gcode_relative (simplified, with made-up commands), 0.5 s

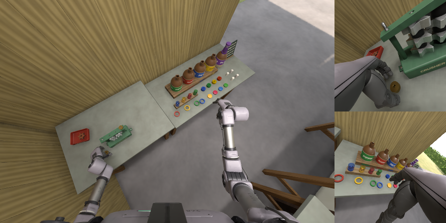R 514 -351 219, 0 0 -100, 100 0 0, 96, tips 15 -12 123, 26 105 124, 5 106 125, -16 106 122, -40 102 103. L 234 482 35, 0 0 -100, -66 -75 0, 53, tips 15 -13 124, 24 -81 125, 5 -80 126, -14 -80 122, -35 -80 109. Base. Camera 216 0 954, 36 0 -93, 0 -100 0

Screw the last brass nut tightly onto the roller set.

T2 G91 G1 X-1.1 Y-0.5 Z-15.1 A0.0 B0.0 C0.5 S9.8
T2 M100 (thumb) 0.0 -15.3 0.1
T2 M100 (index) -0.9 11.7 0.1
T2 M100 (middle) 0.0 12.0 0.1
T2 M100 (ring) 0.9 10.9 0.1
T2 M100 (little) 2.1 10.9 0.0
